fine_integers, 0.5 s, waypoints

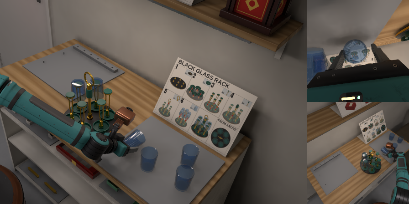R 419 -676 39, 80 -22 -56, 27 96 0, 78. Base. Camera -449 -1083 1064, 73 27 -63, 43 -90 11
41919,-67551,3939,3020,21461,-1548,7776,0,0,0

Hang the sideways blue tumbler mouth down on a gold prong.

41806,-68065,4781,2923,21713,-1517,5052,-4,-7,2
